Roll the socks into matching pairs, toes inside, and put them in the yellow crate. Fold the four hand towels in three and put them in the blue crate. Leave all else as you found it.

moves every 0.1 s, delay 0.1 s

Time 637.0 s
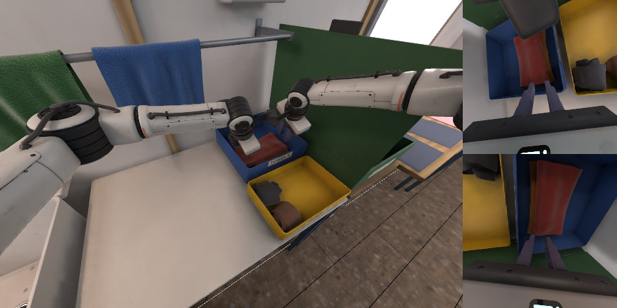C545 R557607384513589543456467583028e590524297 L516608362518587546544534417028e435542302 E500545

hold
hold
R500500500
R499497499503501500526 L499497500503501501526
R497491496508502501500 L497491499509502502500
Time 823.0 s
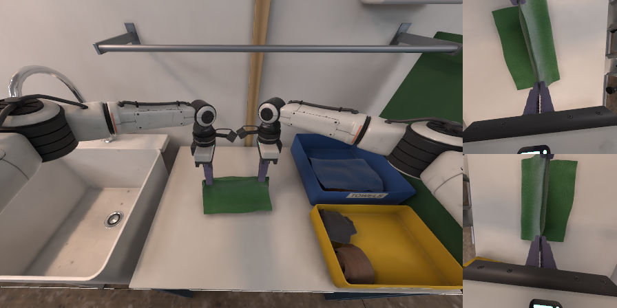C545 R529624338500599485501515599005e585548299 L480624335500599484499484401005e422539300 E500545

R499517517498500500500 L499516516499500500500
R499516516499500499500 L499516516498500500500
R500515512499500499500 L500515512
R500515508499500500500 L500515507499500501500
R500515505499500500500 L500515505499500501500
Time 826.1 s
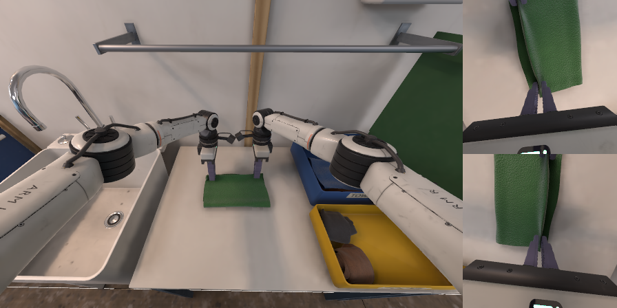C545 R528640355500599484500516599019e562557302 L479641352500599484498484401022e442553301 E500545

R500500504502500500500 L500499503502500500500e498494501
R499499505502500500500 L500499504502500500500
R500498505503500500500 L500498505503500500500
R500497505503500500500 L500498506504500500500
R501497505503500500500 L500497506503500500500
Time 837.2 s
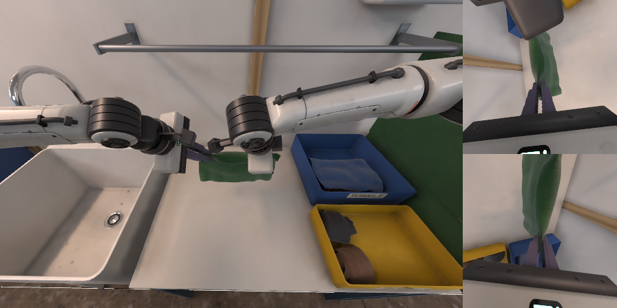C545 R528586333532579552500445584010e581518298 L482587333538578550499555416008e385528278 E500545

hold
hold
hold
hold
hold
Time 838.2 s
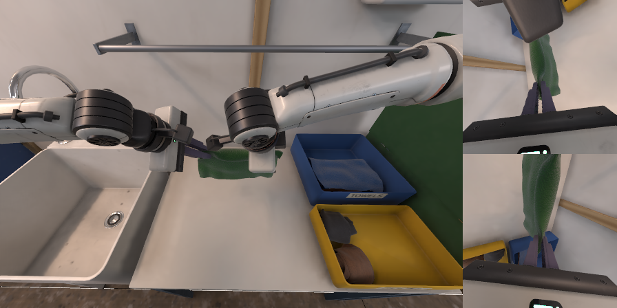C545 R528583332532578554500443582010e580513297 L483583332538577552499557418008e385526277 E500545

hold
hold
hold
hold
hold
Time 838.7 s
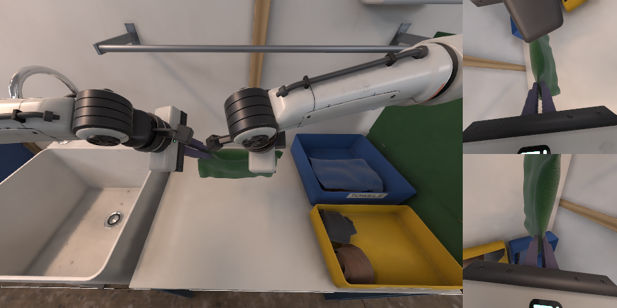C545 R528583332532578554500443582010e580513297 L483583332538577552499557418008e385526277 E500545

hold
hold
hold
hold
hold
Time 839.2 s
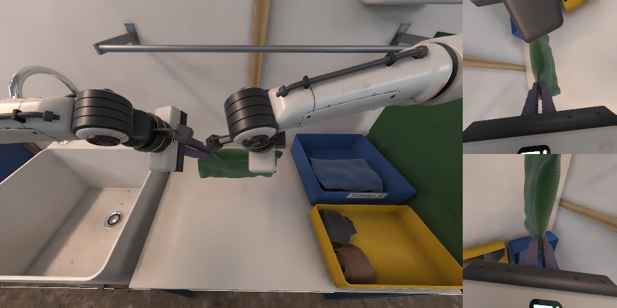C545 R528583332532578554500443582010e580513297 L483583332538577552499557418008e385526277 E500545

hold
hold
hold
B500500497
B500500487
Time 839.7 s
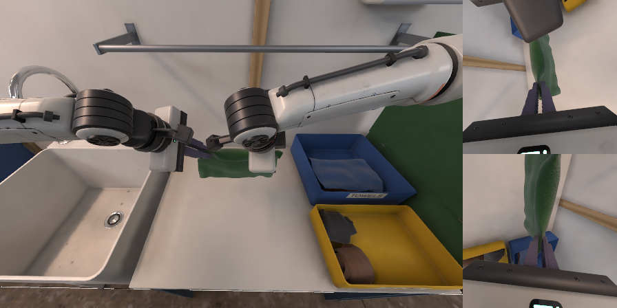C545 R528582332532578554500443582010e580513297 L483583332538577552499557418008e385526277 E500545

L500500500501500500500 B500500473
B500500459
R501500500 L501500500 B500500447
B500500438
R501500500 L501500500500501500500 B500500433
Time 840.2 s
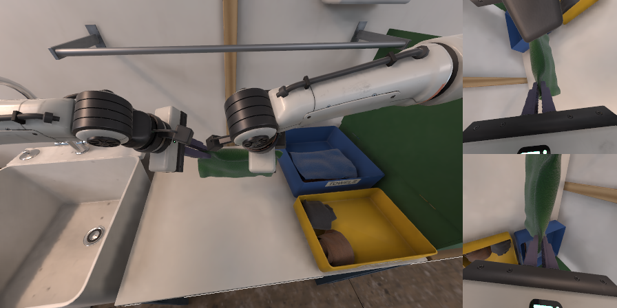C545 R529582332532578554500443582010e578513299 L483583332538576552499557418008e383526274 E500545

B500500431
B500500431
R500499499 B500500436
B500500444
B500500455
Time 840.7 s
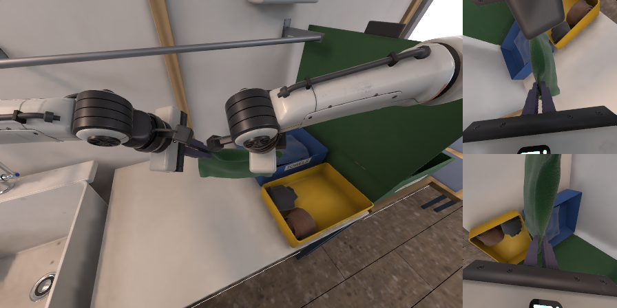C545 R529582332532578554500443582010e580513297 L483583332538576552499557418008e385526277 E500545

R499500500 L499499500501501500497 B500500468
B500500482
L499500500500500500500
R499500500
L499500499
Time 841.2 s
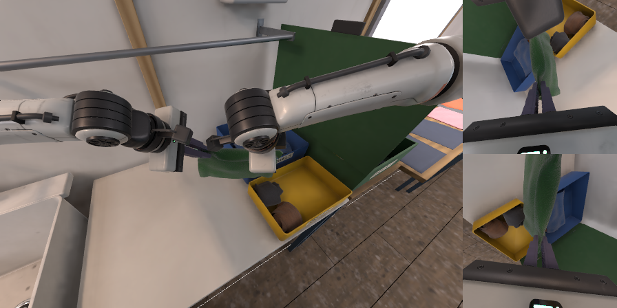C545 R529582332532578554500443582010e580513297 L483583332538576552499557418008e384526277 E500545

hold
L500500500
hold
hold
hold
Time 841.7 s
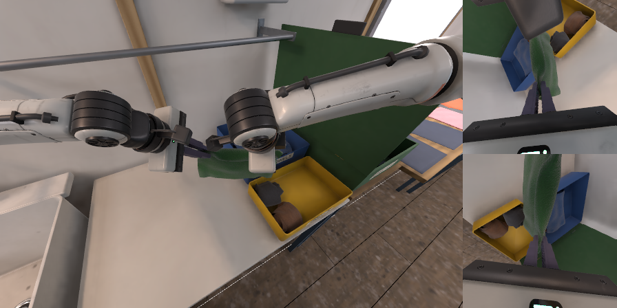C545 R528582332532578554500443582010e580513297 L482583332539576552499557418008e384526276 E500545

hold
hold
hold
hold
hold
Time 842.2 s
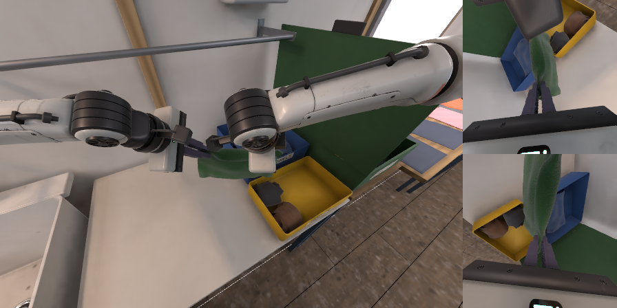C545 R528582332532578554500443582010e580513297 L483583332539576552499557418008e384526276 E500545

hold
hold
hold
hold
R506499515501497500500 L506498510501497500500
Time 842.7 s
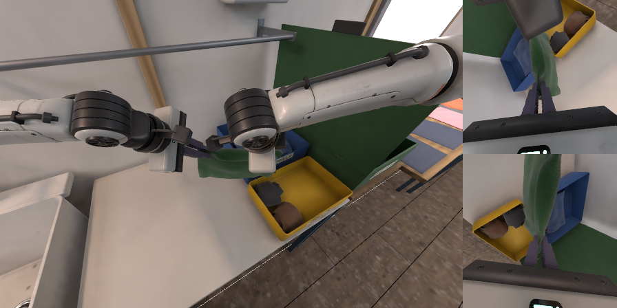C545 R528582332532578554500443582010e580513297 L483583332539576552499557418008e384526276 E500545

R513497530503494500500 L513497520503494500500
R516497536503493501500 L517497524503493501500
R515497535503493501500 L516497523503493501500
R514497534504493501500 L514496522504493501500
R513497534504493501500 L514496523504493500500
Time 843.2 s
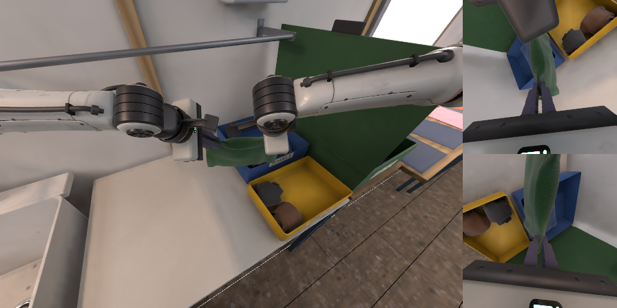C545 R535581348525576560491440579010e589514295 L490581343531574560508561421008e394525285 E500545

R514497535504493501500e517502492 L516496524504493500500
R514497535504492500500 L516497523504493501500
R513496534504492501500 L516497523503492501500e529495514
R513497534503493501500 L515496523503492501500
R513499534503493501500 L515498524504494501500
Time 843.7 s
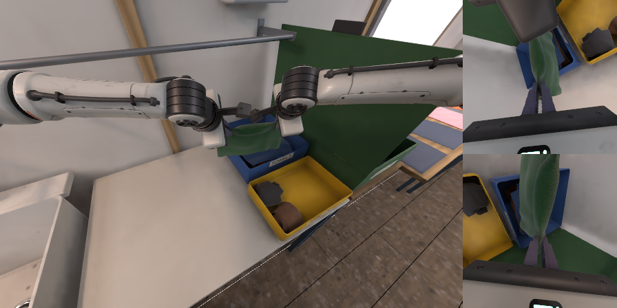C545 R543579368515572567482435574010e598517291 L498579356521571567518565426008e409524294 E500545

R511501533504494501500 L514502525504495501500
R510502532504495501500 L513502525504495500500
R511502532504495501500 L513502524504495500500
R511501532504495501500 L514502525504495501500
R511502532504495501500e501507501 L514502525504495501500
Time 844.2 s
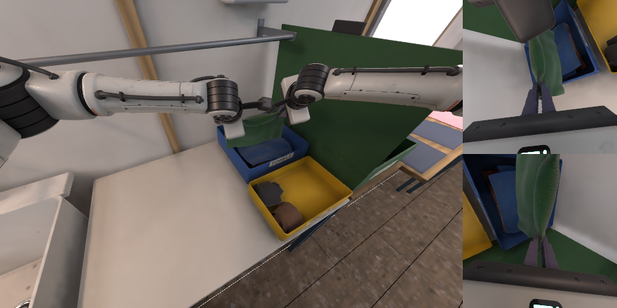C545 R549580386507569572476431568010e602522290 L506580370513567573523570432008e424526300 E500545

R511502533504495502500e499506502 L514502525504495501500
R510503532504494502500 L514502525503495501500
R510502532504494501500 L514502525503495501500
R509502531504495501500 L513503524504495501500e531505500
R502506526504497502500 L505506521504497501500
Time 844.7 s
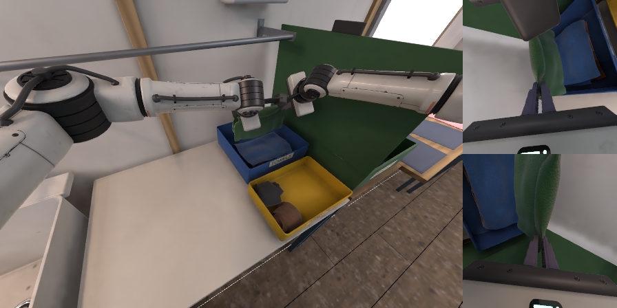C545 R555582405498564576471427561010e600527292 L514582384504563577528574439008e441529302 E500545

R495511520503499502500 L497509519504499501500
R491512518503499502500 L492512518504499501500
R492512518504499501500 L492513517504499501500
R493513518504500501500 L494513517504500501500
R492512518504500502500 L494512517504500501497
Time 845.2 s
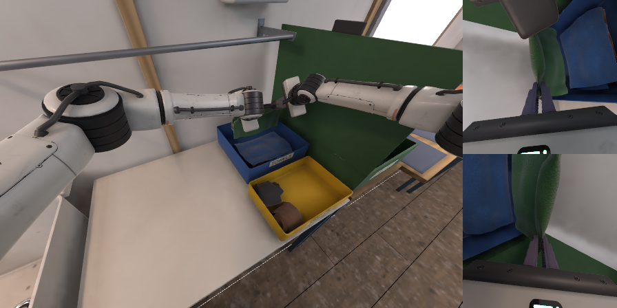C545 R553588416494560580471422556010e593533297 L512588395500558581527578444008e448534302 E500545

R492512518504499502500 L493512517504499502500
R493513517504499502500 L493513516503499502500
R495517513 L495516512
R497520509 L496519508
R497520507 L496521507
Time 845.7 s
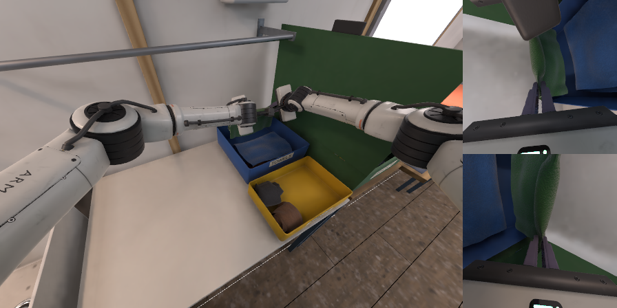C545 R549596424492556582473419552010e583542301 L509595402498555584526581447008e451541302 E500545

R497519506 L497520506501500500500
R498512504 L499512504
L499503501
R500500500
hold
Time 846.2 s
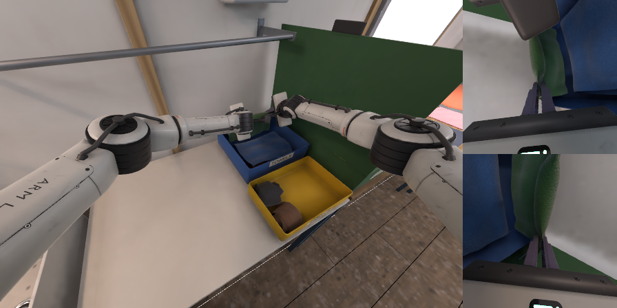C545 R548603426492556583473419552010e577548302 L507603405498554584526581448008e453547301 E500545

hold
L500500500501499500500
Le503498500
hold
hold
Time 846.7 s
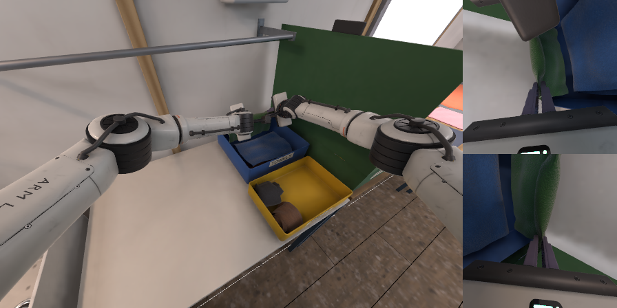C545 R548603426492556583473419552010e577548302 L507603405498554584526582448008e454546301 E500545

hold
hold
hold
hold
hold
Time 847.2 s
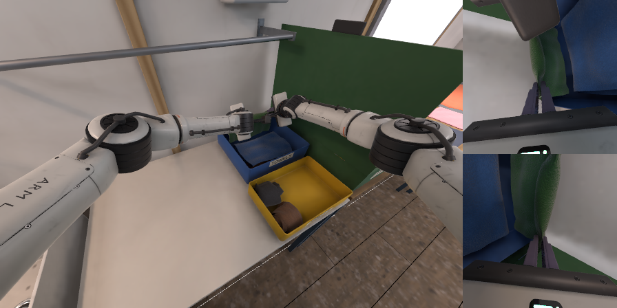C545 R548603426492556583473419552010e577548302 L507603405498554584526582448008e454546301 E500545

hold
hold
hold
hold
hold
